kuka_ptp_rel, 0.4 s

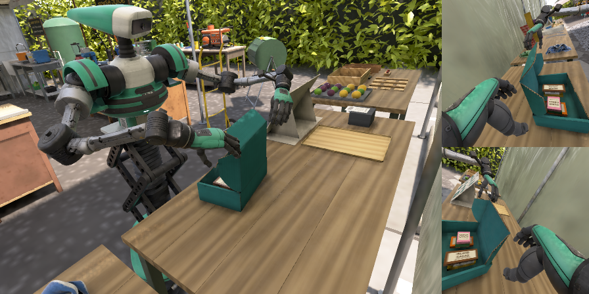R joints 65 43 -50 79 103 -61 -34, 593 -130 251, 2 36 -93, 53 78 32, 64, tips 15 8 124, 21 86 125, 4 86 125, -13 87 122, -27 89 109. L joints 53 47 -31 74 104 -77 -38, 560 242 226, -11 -40 -91, -61 75 -25, 72, tips 15 -4 124, 21 -90 125, 4 -90 125, -13 -91 121, -27 -92 108. Torso joints 286. Base. Camera 1019 -613 618, -58 67 -46, 78 62 -9

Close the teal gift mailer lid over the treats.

R: PTP_REL {A1 8.96, A2 -15.61, A3 -1.76, A4 -31.34, A5 4.84, A6 -19.49, A7 -19.04}
R: GRIP(70.9)
R: SET_thumb({thumb_x -0.2, thumb_y -3.0, thumb_z 0.0})
R: SET_index({index_x 0.0, index_y 3.0, index_z 0.0})
R: SET_middle({middle_x 0.0, middle_y 3.1, middle_z 0.0})
R: SET_ring({ring_x 0.0, ring_y 3.1, ring_z 0.0})
R: SET_little({little_x -0.1, little_y 3.4, little_z -1.1})
L: PTP_REL {A1 -0.03, A2 0.03, A3 0.01, A4 0.08, A5 0.00, A6 0.02, A7 0.04}
